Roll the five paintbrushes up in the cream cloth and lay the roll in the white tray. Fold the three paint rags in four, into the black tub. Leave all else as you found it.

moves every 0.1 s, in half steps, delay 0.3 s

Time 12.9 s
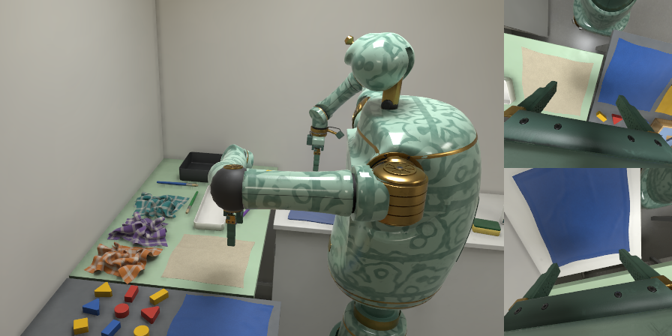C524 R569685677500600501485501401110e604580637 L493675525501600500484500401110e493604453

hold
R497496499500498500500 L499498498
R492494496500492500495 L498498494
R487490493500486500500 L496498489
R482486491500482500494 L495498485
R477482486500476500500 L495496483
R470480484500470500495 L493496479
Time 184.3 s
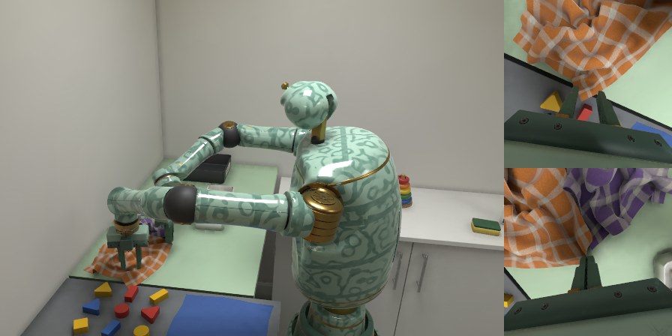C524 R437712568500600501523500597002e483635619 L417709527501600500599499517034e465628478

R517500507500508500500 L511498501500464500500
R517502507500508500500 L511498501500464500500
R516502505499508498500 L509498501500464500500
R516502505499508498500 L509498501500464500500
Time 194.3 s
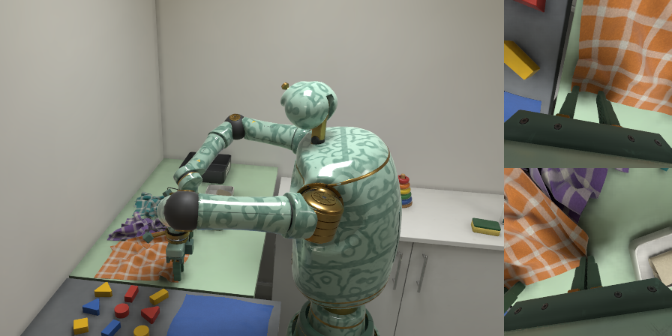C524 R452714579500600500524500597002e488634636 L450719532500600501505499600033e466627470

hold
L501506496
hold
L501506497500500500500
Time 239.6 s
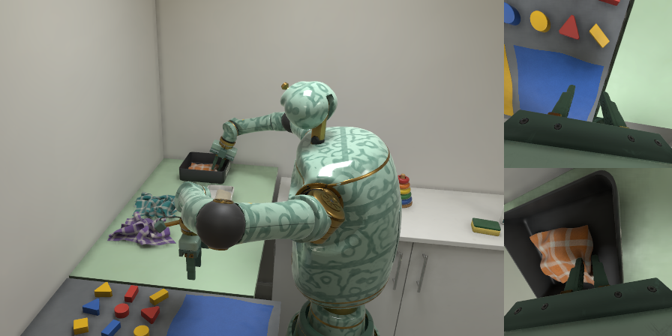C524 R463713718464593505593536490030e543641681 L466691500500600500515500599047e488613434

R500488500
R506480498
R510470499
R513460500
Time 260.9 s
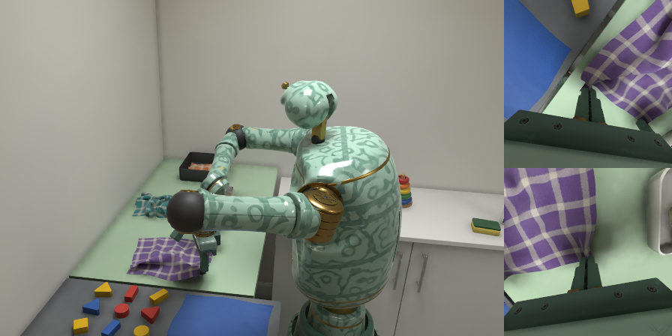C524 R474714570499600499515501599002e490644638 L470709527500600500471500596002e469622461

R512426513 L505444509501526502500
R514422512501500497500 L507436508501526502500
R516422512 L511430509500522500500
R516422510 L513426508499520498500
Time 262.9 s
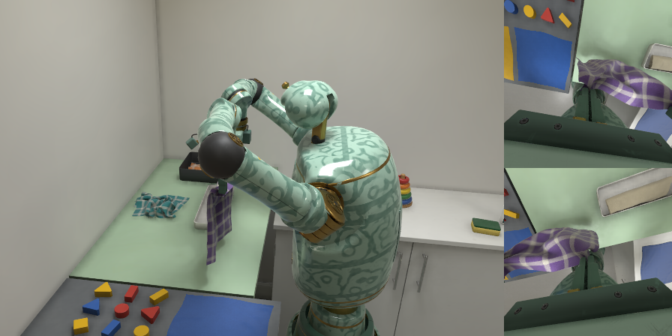C524 R490646575500600500515500599002e501604645 L483646531500600500515500599002e487588458

hold
hold
hold
hold
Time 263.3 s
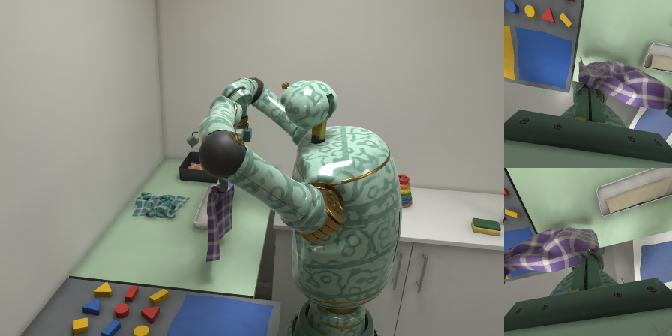C524 R490645575500600500515500599002e502603644 L483645531500600500515500599002e487588458

hold
hold
hold
hold
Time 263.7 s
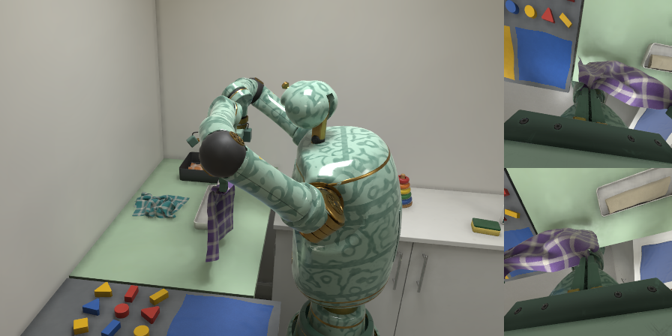C524 R490645575500600500515500599002e502603644 L483645531500600500515500599002e487588458

hold
hold
hold
hold
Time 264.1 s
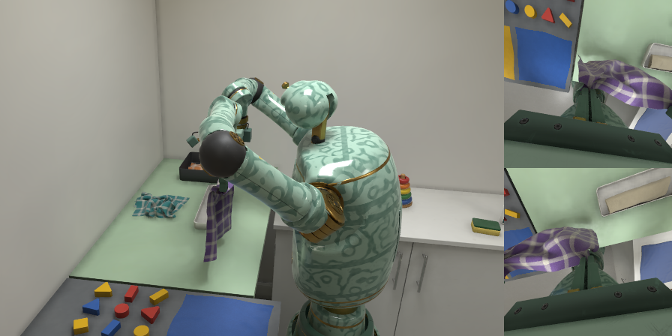C524 R490645575500600500515500599002e502603644 L483645531500600500515500599002e487588458

hold
hold
hold
hold
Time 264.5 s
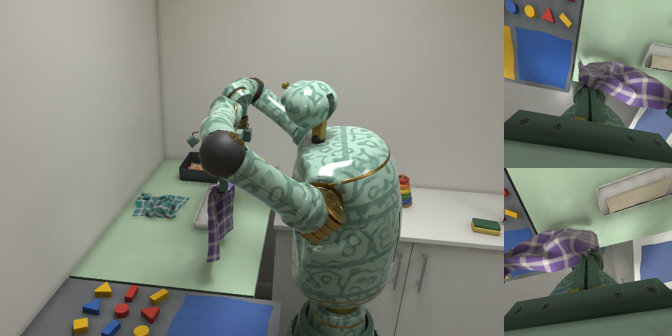C524 R490645575500600500515500599002e502603644 L483645531500600500515500599002e487588458

hold
hold
hold
hold
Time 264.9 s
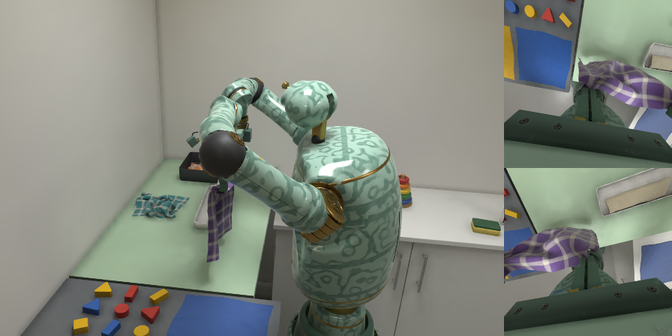C524 R490645575500600500515500599002e502603644 L483645531500600500515500599002e487588458

hold
hold
hold
hold
hold
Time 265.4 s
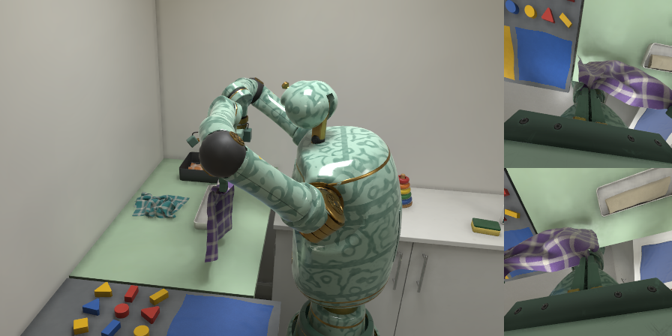C524 R490645575500600500515500599002e502603644 L483645531500600500515500599002e487588458

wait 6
L502500499
R506504500 L506506498
R510512499 L510512499
R516522499 L516520497
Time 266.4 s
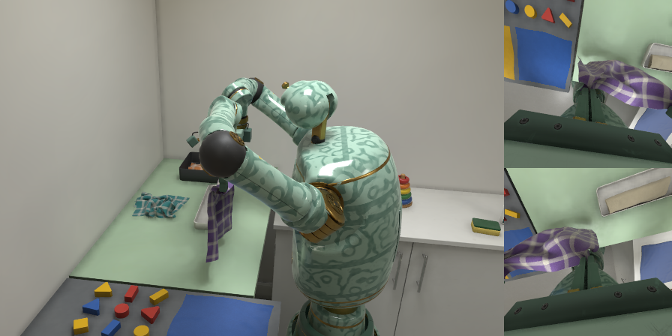C524 R490645575500600500515500599002e502603644 L483645531500600500515500599002e487588458

R520528498 L520528496
R522536497 L522538495e493510498
R520544498 L520546498e490512501
R503552501 L503554501e483518505
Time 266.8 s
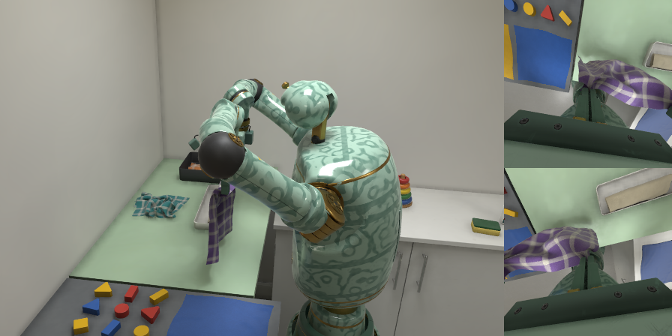C524 R492648575500600500515500599002e501604645 L485647531500600500515500599002e487589458

R482558503 L482558503
R462556506 L462556506
R450552507 L450552507
R444548509 L442548508
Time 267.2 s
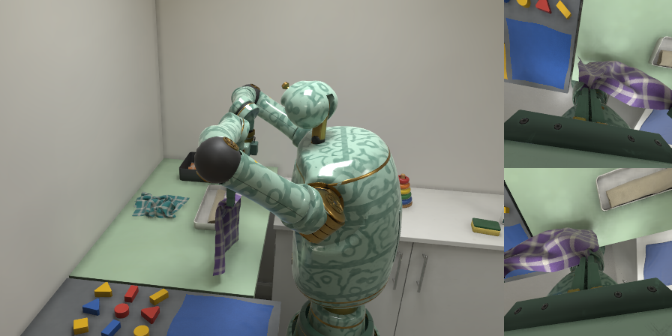C524 R495657574500600500515500599002e499610645 L488657530500600500515500599002e484592458

R440546510 L440544508
R438544509 L438544509
R438544509 L438544509
R438546509 L436544510
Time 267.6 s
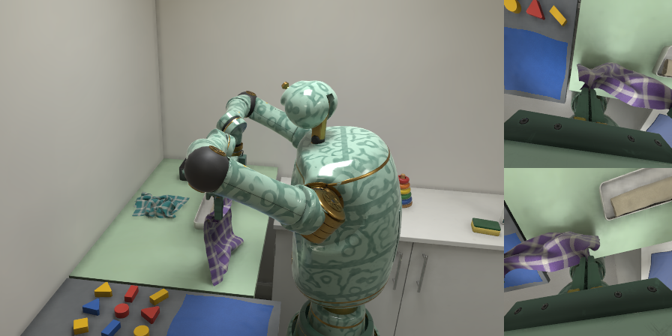C524 R485669576501600500515500599002e497616646 L479669532500600500515500599002e479598460

R438544509 L438544509
R438542509 L438544509
R436542510 L436542510
R435544508 L436542510
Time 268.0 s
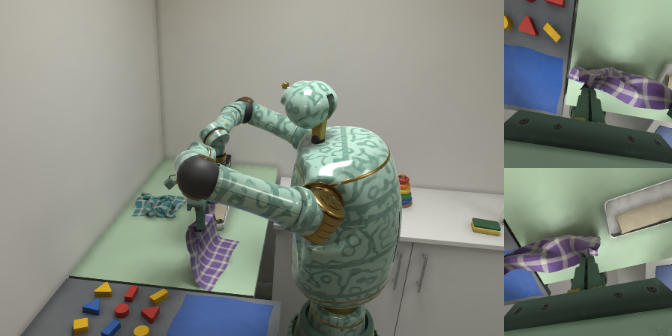C524 R472679578501600500515499599002e495622646 L465678534500600500515500599002e474604464

R435542508 L436542510
R436542510 L436542510
R436540510499500503500 L436540510
R434536510 L434534510
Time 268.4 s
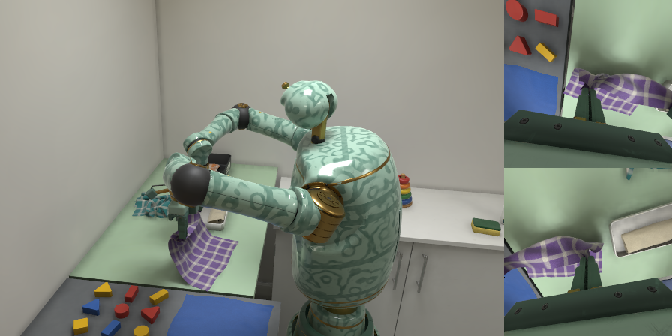C524 R459688580501600500515499599002e492627643 L452688536500600500515500599002e470611468

R433528508 L434528510
R437514507 L438514509
R442500508 L442502508
R452494507 L450494507
